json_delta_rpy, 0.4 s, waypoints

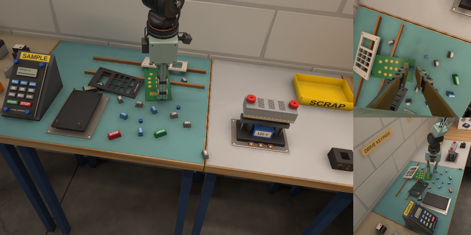R 724 -340 52, 12 0 -99, -97 -22 -12, 27. Camera -35 -448 669, 71 5 -70, 13 -99 6

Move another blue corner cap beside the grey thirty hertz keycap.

{"arm": {"position": {"x": 2.0, "y": 0.6, "z": -17.8}, "grip": 0.05}}
